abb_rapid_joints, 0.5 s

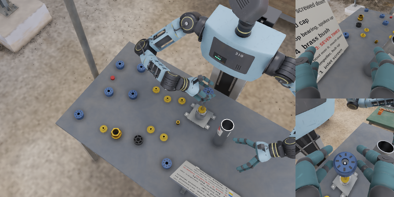R joints 38 40 -43 126 113 -83 36, 257 -4 296, -52 70 -50, 80 60 0, 47, tips 19 -31 131, 19 32 131, -19 34 131, -19 -32 131. L joints -22 42 24 124 94 -67 39, 425 254 222, 48 -72 -50, -83 -56 0, 112, tips 19 66 131, 19 -66 131, -19 -66 131, -19 66 131. Torso joints 759. Base. Camera 923 154 1477, -35 -28 -89, -58 82 -3
T_ROB_R: MoveAbsJ [37.7,39.6,-42.9,126.5,112.7,-82.6,36.3], vmax, fine, tool0;
T_ROB_R: g_MoveTo 46.6;
T_ROB_R: Set_thumb [18.6,-31.3,131.0];
T_ROB_R: Set_index [18.6,31.5,131.4];
T_ROB_R: Set_middle [-18.6,33.5,131.4];
T_ROB_R: Set_ring [-18.6,-32.1,131.2];
T_ROB_L: MoveAbsJ [-21.9,42.1,24.0,124.0,94.0,-67.0,39.5], vmax, fine, tool0;
T_ROB_L: g_MoveTo 111.7;
T_ROB_L: Set_thumb [18.6,66.1,131.1];
T_ROB_L: Set_index [18.6,-66.1,131.1];
T_ROB_L: Set_middle [-18.6,-66.1,131.0];
T_ROB_L: Set_ring [-18.6,66.1,131.0];
Set_torso [758.8];
Set_base [0.0,0.0,0.0];

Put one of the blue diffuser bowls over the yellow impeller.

T_ROB_R: MoveAbsJ [28.9,41.0,-47.7,121.6,105.4,-79.8,24.0], vmax, fine, tool0;
T_ROB_R: g_MoveTo 46.1;
T_ROB_R: Set_index [18.6,31.3,131.3];
T_ROB_R: Set_middle [-18.6,31.1,131.3];
T_ROB_R: Set_ring [-18.6,-29.7,131.0];
Set_base [-0.2,-0.1,0.0];
